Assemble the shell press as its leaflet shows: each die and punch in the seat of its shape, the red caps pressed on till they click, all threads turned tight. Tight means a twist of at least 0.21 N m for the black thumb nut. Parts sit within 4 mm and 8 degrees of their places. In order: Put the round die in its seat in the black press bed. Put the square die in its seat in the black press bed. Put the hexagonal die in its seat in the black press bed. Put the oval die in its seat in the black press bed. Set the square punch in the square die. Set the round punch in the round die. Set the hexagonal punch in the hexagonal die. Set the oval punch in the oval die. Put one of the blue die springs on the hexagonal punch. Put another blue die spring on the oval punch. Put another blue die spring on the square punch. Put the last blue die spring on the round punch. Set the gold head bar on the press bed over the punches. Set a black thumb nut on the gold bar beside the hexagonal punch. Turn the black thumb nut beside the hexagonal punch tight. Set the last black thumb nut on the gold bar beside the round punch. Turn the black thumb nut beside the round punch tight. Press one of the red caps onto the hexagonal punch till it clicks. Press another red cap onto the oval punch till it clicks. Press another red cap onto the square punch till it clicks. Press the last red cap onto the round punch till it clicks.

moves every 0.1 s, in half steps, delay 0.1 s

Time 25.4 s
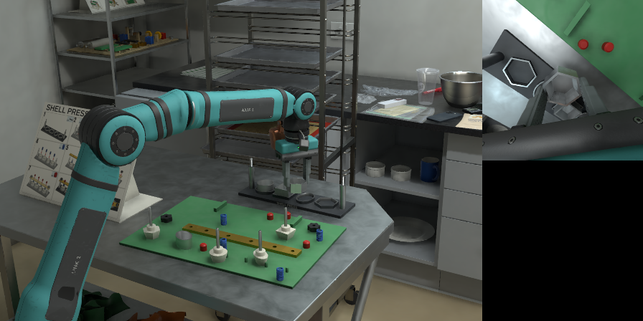C520 R537679685499600500408499461049

R591522515500490498500
R561524510
R532516503
R512506501
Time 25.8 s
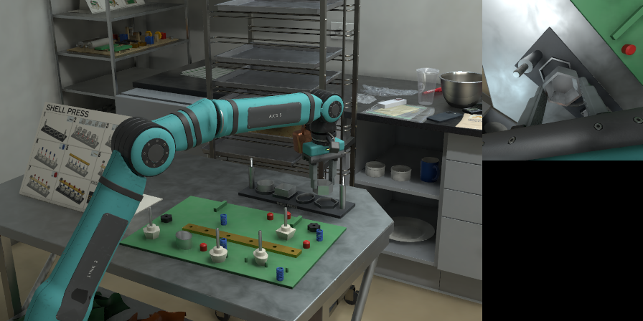C520 R555683688500600500411499455049

hold
R498498500
hold
R498500500
R498512500
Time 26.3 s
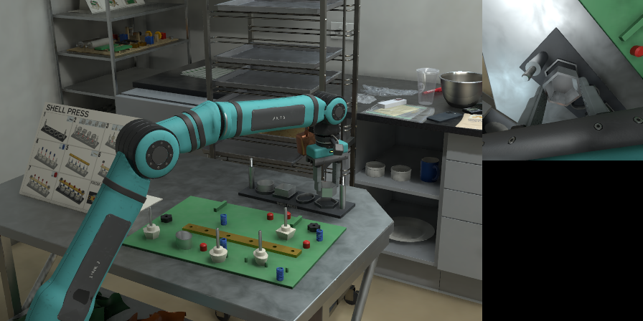C520 R556684689500600500411500455049

R498526500
R498532500
R498530500
R498524500
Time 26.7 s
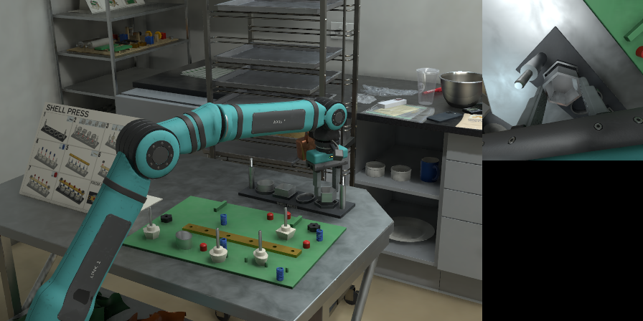C520 R556689689500600500411500455049

R498520500
R500512500
hold
hold
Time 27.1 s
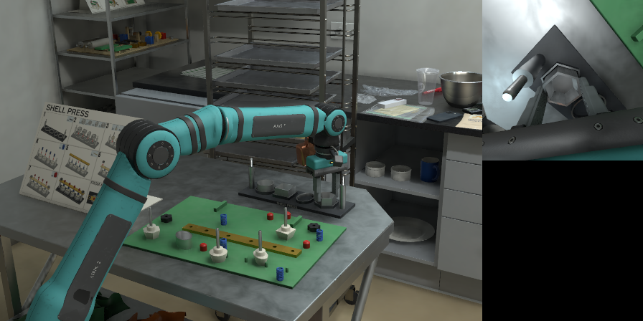C520 R556693689500600500411500455049

R498498498
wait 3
R498498498500500500510
R498498498500500500508
hold
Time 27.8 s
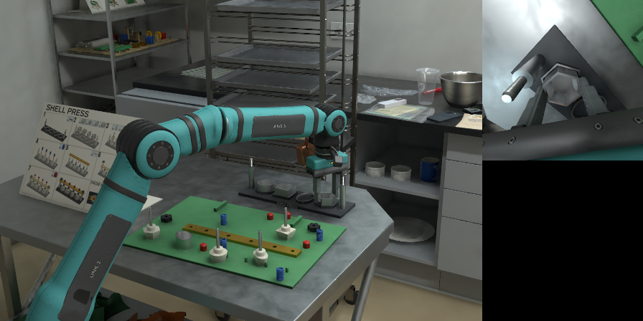C520 R556693689500600500411500455059

hold
R498488500
R498470500
R483452490
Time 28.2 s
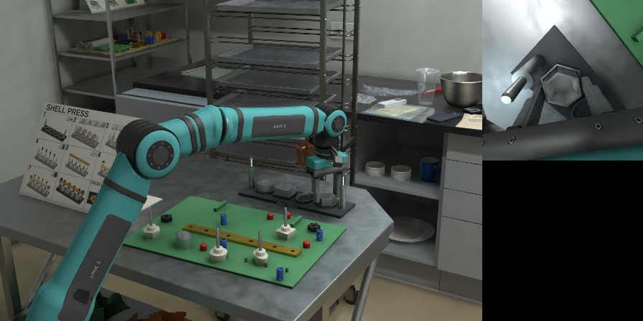C520 R556692689500600500411500455057

R458436476
R430434459500502500500
R407446445
R393466438500504500500
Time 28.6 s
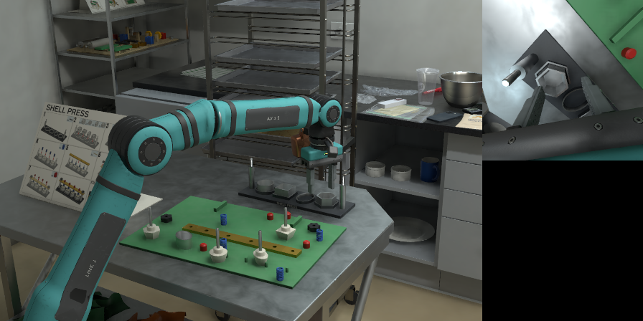C520 R548682685500600500410500456057

R388480435500504500500
R386488435500504500500
R386492435500504500500
R386496435500506500500
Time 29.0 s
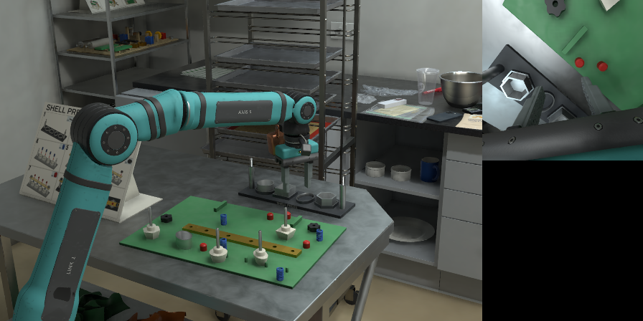C520 R531679675500600500410500457057

R386496435
R386498435500504502500
R386498435500504502500
R386498435500504502500
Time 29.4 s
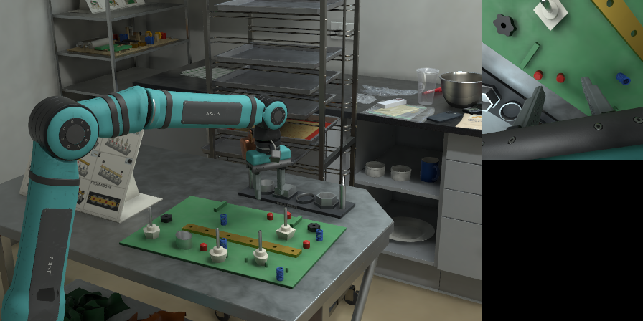C520 R509679663500600500408500460057

R386496435500506500500
R386496433
R386496433500504500500
R386498433500504502500
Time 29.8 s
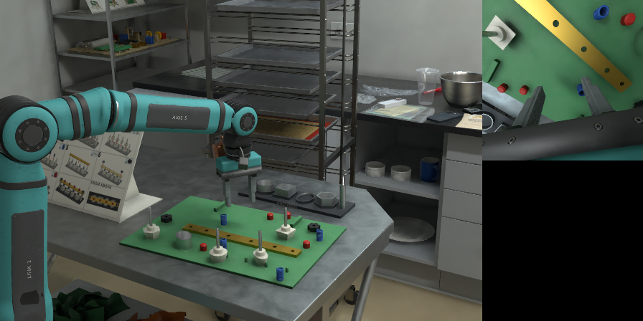C520 R492679653501600500407500463057

R386500435500506502500
R387504437
R391506437500504500500
R405512445
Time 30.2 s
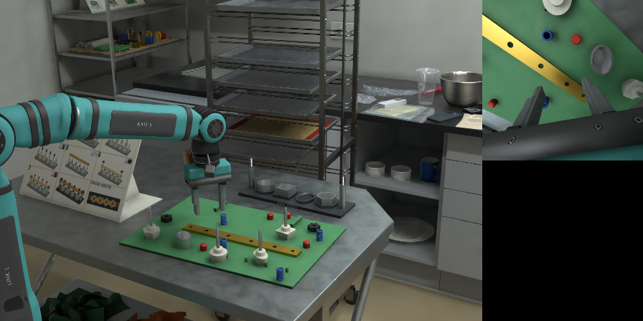C520 R470679641500600500406500465057

R428516457
R454516474
R479510488
hold
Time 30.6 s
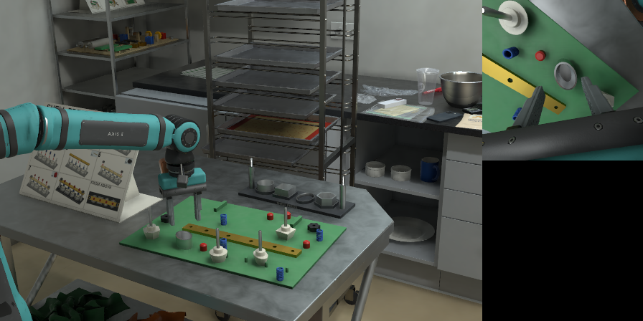C520 R458682634500600500406500466057

hold
hold
R498502500500496500500
R498508500500492500500
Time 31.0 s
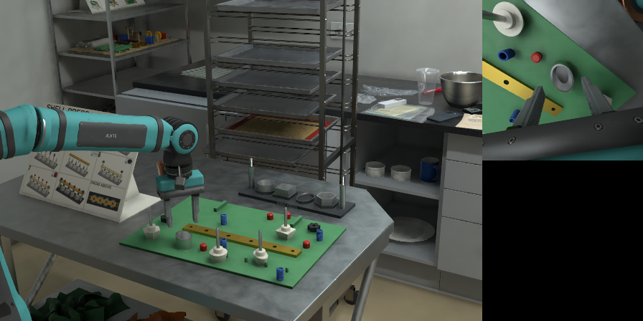C520 R458683634500600500406500466057

R498518502500484500500
R500528502500482502500
R500538500500486502500
R500544500500492500500
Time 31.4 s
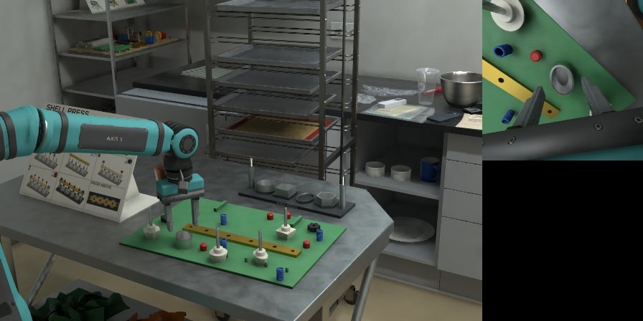C520 R458686634500600500409500458057

R498540500
R496530498
R498516498
hold
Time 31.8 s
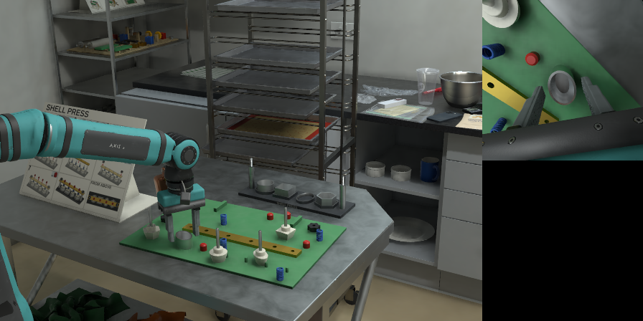C520 R458693634500600500410500456057

hold
R498500500500500500460
R498498500500500500460
R498498500500500500460
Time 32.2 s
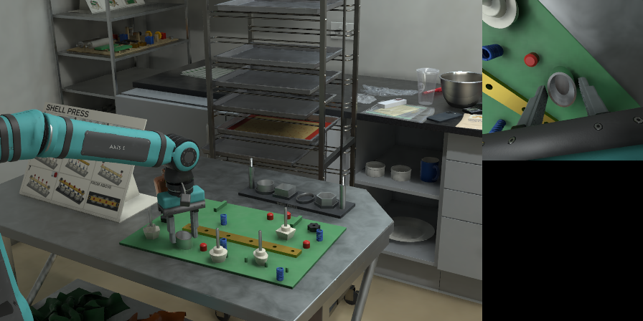C520 R458694634500600500410500456039

R498498498500500500490
R500498498502500500490
R500498498500500500490
hold
R498498500500500500500
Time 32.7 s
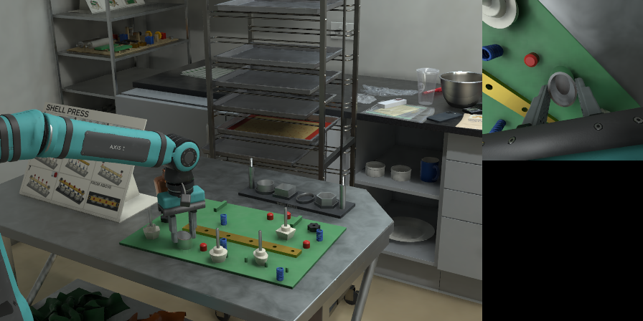C520 R458694634500600500410500456039

hold
hold
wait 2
R500480500
R504458502500502500500
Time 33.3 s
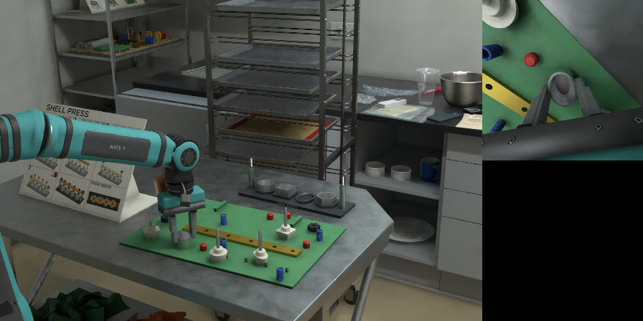C520 R458693634500600500410500456039

R524436518500508500500
R549426537500516500500
R577438558500526500500
R594456571500534500500
